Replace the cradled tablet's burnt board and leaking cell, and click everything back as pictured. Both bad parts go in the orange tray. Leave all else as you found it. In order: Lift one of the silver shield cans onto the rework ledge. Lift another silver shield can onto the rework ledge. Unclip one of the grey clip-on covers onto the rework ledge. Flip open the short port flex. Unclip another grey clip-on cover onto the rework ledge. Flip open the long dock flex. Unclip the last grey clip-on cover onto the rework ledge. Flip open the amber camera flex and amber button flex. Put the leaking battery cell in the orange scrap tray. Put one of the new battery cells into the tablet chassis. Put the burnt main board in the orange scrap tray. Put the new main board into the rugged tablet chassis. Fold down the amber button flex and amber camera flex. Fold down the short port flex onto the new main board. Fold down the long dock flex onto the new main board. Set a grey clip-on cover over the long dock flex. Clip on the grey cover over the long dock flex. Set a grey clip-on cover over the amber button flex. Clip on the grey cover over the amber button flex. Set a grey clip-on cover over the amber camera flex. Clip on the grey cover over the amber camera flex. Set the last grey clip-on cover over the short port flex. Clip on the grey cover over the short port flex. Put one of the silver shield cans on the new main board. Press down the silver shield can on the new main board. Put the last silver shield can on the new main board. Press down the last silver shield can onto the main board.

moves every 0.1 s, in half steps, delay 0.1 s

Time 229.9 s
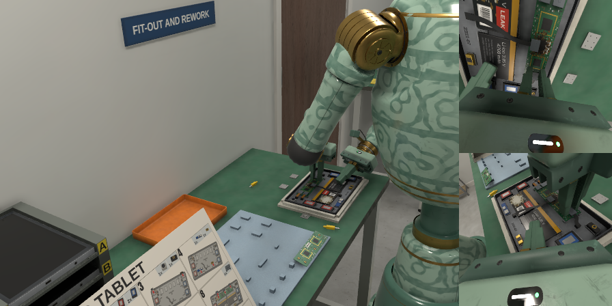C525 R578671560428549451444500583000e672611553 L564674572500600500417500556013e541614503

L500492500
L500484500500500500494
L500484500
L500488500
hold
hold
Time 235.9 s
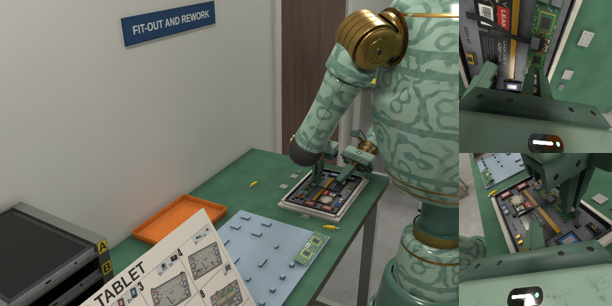C525 R578671560428549451444500583000e672611553 L564671572492600504418491557007e542614503

L516476515508510509500
L518482516507512508500
L518488516505512504500
L516494515503512500500
L511498511501508498500
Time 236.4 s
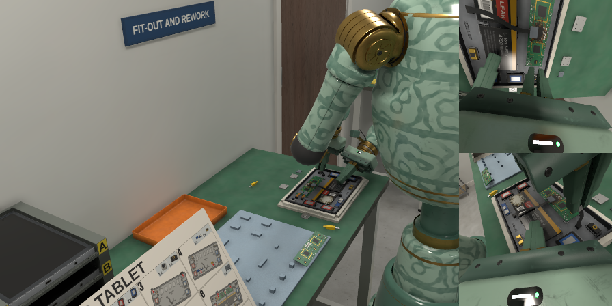C525 R578671560428549451444500583000e672611553 L568666575486598510425483564007e544614505

L508502509500506500500
hold
L503504502500502497500
hold
hold
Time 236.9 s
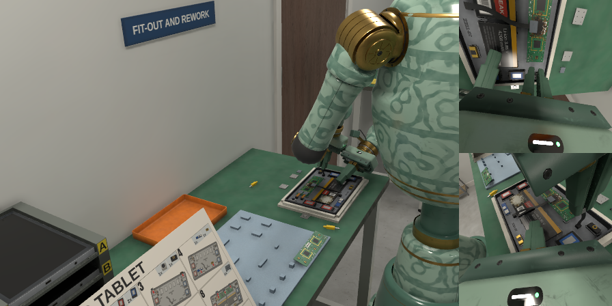C525 R578671560428549451444500583000e672611553 L569666576485598511426482565007e544614506

L502502501
L502500501500500497510
L502500501500500497507
hold
hold
L498498499500502500500
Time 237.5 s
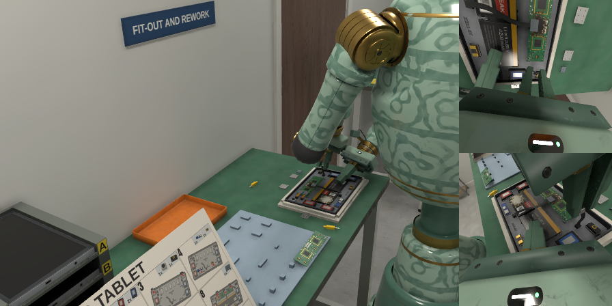C525 R578671560428549451444500583000e672611553 L569666576486598511426483565014e544614506

L495486496497506500500
L494476491497516500500
L493478487496536499500
L489490481491554498511
L486498479491562498500
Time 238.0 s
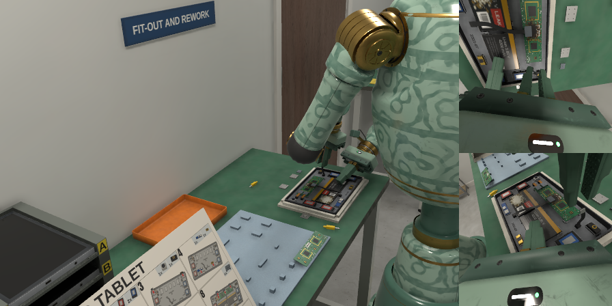C525 R578671560428549451444500583000e672611553 L567662574489599510445485582016e539613504

L485500476491564498500
L487500475491564498500
L487500475490564497500
L487500475490564497500
L485500473491564498500e471486485
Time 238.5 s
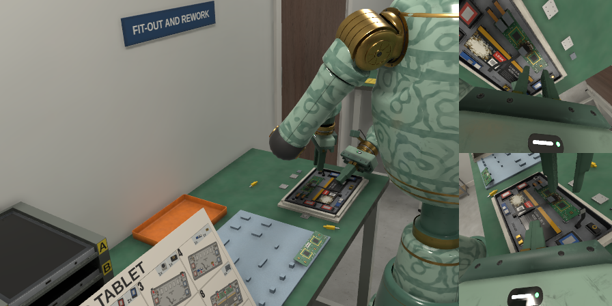C525 R578671560428549451444500583000e672611553 L564662567496600507501493600025e528608501

L485500473491564498500
L485504473491562498500
L485514476491556498500
L489526481493546500500
L493536490496528499500
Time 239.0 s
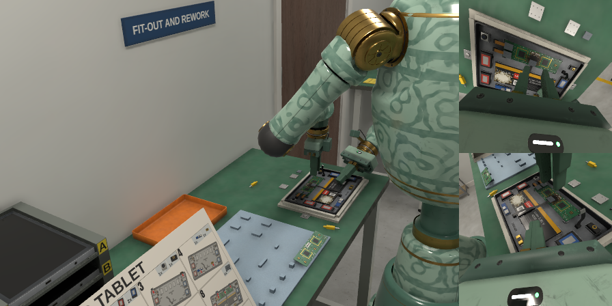C525 R578671560428549451444500583000e672611553 L560665560500600501552500586025e522605499

L498538496
L500526500
L500512500
hold
hold
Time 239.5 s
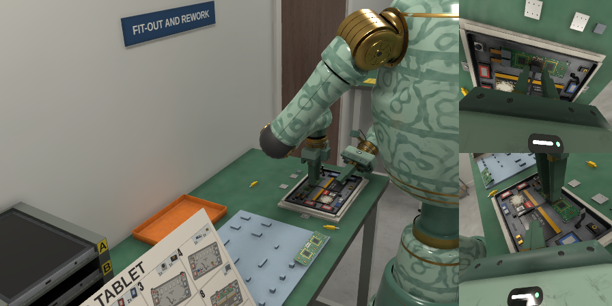C525 R578671560428549451444500583000e672611553 L560671560500600500555500583025e523606498

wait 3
L499508502
L499518502
L500518500
L500512500
L500506500
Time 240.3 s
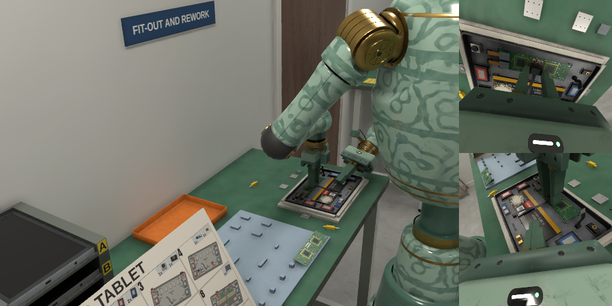C525 R578671560428549451444500583000e672611553 L560673560500600500555500583025e524606498

hold
hold
L500500500500500500497
hold
L500500500500500500494
hold
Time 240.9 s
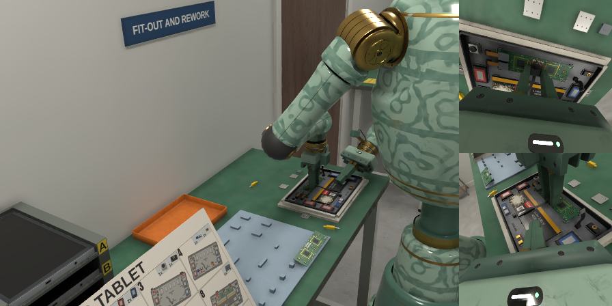C525 R578671560428549451444500583000e672611553 L560674560500600500555500583019e524607498

L500500500500500500490
hold
L500498500
L500492500
L500484500
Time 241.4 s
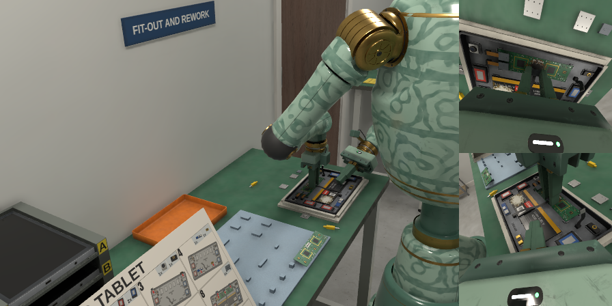C525 R578671560428549451444500583000e672611553 L560674560500600500555500583017e524606498

L500484500
L499488502
L499494502
hold
hold
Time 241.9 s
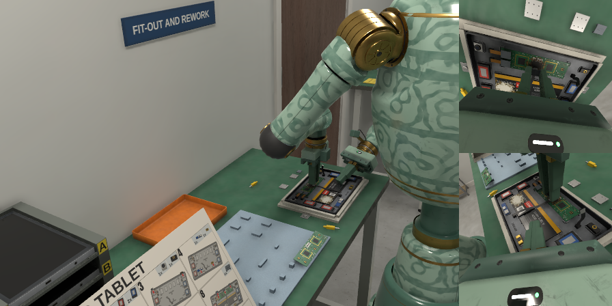C525 R578671560428549451444500583000e672611553 L559671560500600500555500583017e523606498

L485494513500500500508
L467492530
L447494550
L434500560e500490533
L434510560
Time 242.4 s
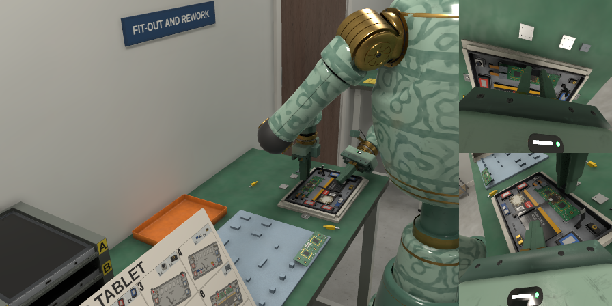C525 R578671560428549451444500583000e672611553 L549670570500600499555500583018e523603504

L443524552
L466534532
L487536510
L500528500
L501516498
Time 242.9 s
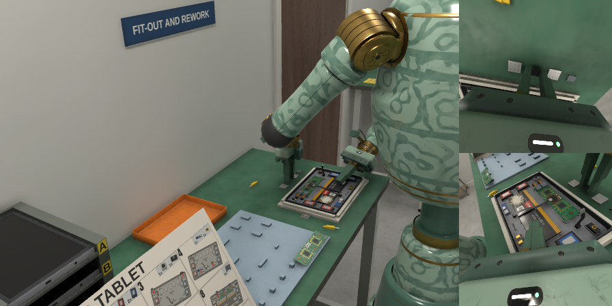C525 R578671560428549451444500583000e672611553 L542678577500600500555500583018e526604509

L500508500
L500504500500500500510
L500502500500500500507
hold
hold
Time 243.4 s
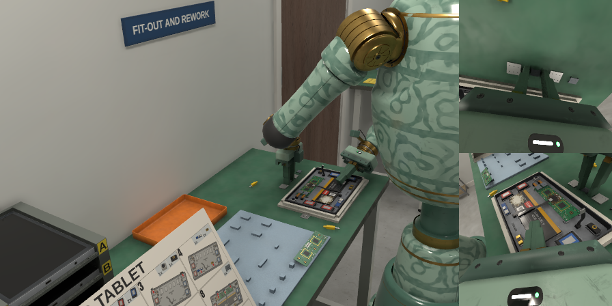C525 R578671560428549451444500583000e672611553 L541679577500600500555500583025e526604509

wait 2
L500480500
L502462497
L505452481505500506500
L506456459511500516500
L511472436515500527500
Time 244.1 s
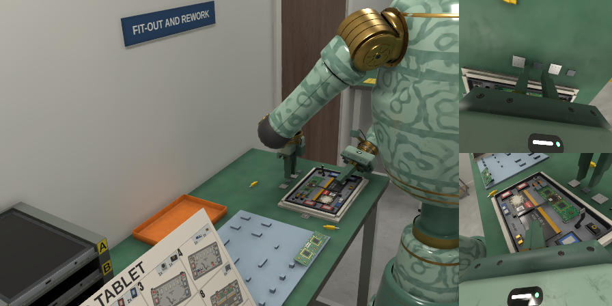C525 R578671560428548451444500583000e672611553 L542670573495600504555499583025e521602503

L515490421518500532500
L519498416520500533500
L519500419521500531500
L515502438516500525500
L509506462508500516500
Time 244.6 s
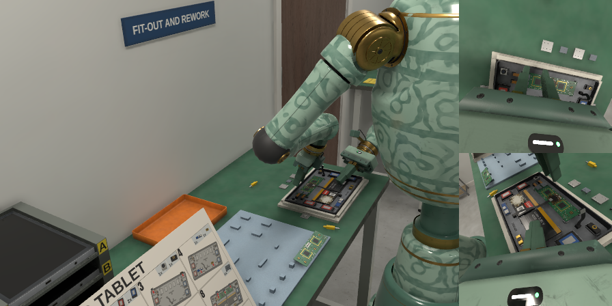C525 R578671560428549451444500583000e672611553 L546668553469592522555499583025e519604486

L503508482504500508500
L500506493
hold
hold
L501500498
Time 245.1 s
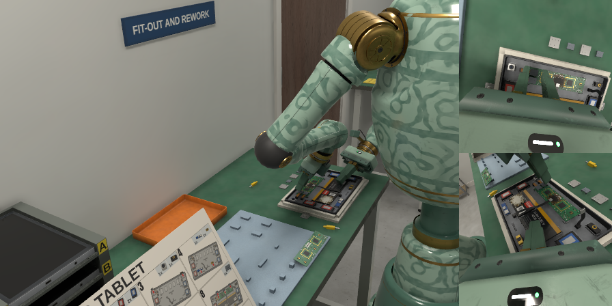C525 R578671560428549451444500583000e672611553 L547670550465591523555500583025e519605484

hold
hold
hold
L500510500
L501518498
L501518498
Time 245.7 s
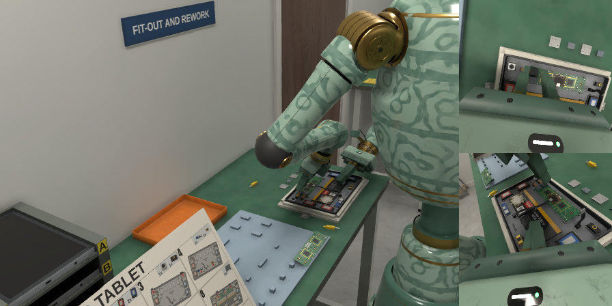C525 R578671560428549451444500583000e672611553 L547671550465591523555500583025e520605484

L500514500
hold
hold
hold
L498500499500500500497
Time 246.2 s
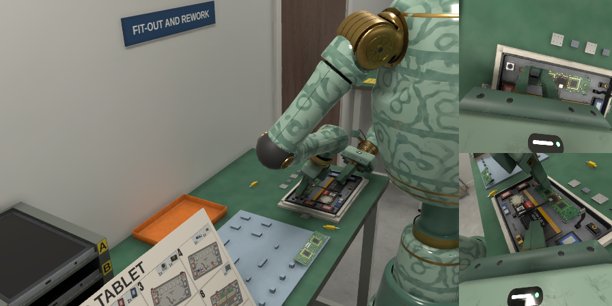C525 R578671560428549451444500583000e672611553 L547673550465591523555500583025e520606484

hold
L500500500500500500497
hold
L500500500500500500491
hold
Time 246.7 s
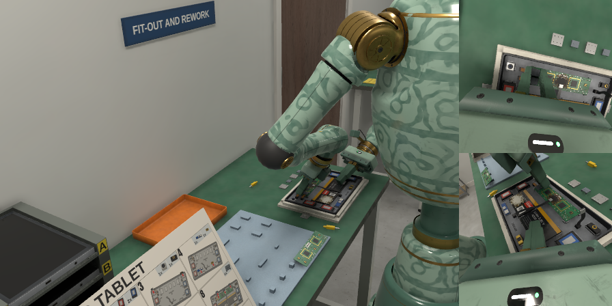C525 R578671560428549451444500583000e672611553 L547673550465591523555500583017e520606484

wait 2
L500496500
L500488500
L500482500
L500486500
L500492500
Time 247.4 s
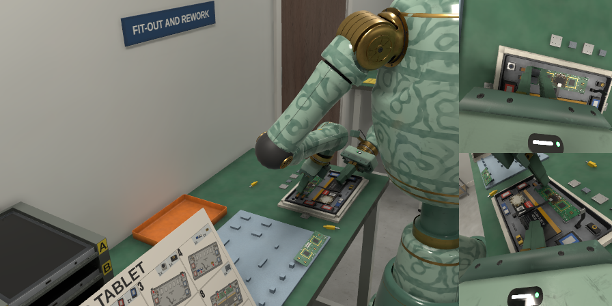C525 R578671560428549451444500583000e672611553 L547671550465591524555500583017e520605483

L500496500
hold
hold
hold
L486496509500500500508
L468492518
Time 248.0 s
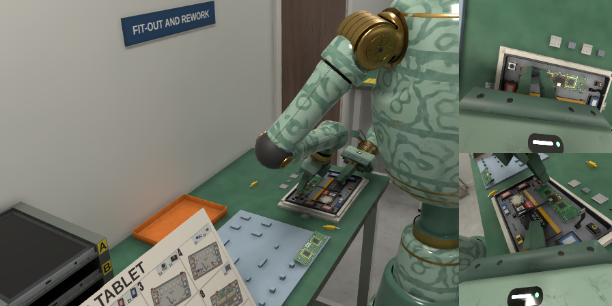C525 R578671560428549451444500583000e672611553 L546670550465591523555500583017e519605484

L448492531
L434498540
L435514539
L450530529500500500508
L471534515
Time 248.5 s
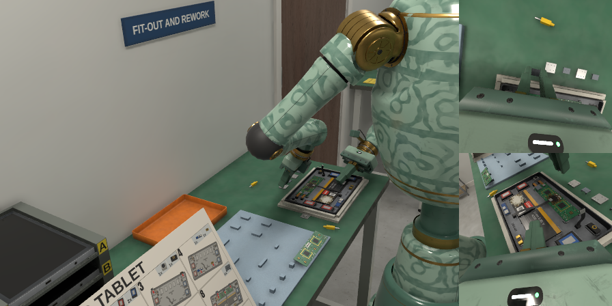C525 R578671560428549451444500583000e672611553 L531672559465591523555500583018e514600488

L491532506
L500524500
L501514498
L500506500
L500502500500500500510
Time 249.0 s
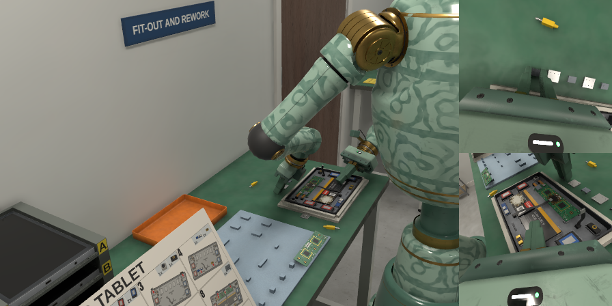C525 R578671560428549451444500583000e672611553 L530678560465591523555500583018e516601489

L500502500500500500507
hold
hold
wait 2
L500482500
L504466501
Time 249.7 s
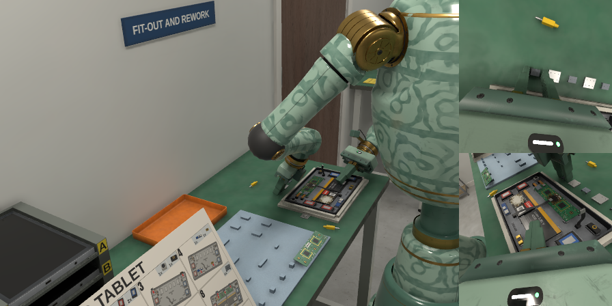C525 R578671560428549451444500583000e672611553 L530677560465591523555500583025e515601488

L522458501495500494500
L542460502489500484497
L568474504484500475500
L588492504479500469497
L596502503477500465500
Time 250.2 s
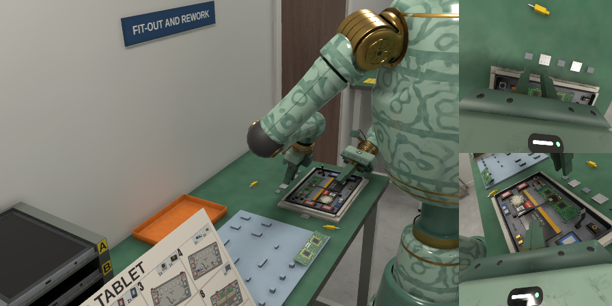C525 R578671560428549451444500583000e672611553 L544669560480597513555500583019e517602492

L589502503478500466497
L567506501484500475500
L540508500491500486500
L520506500496500492500
L507502500498500496500
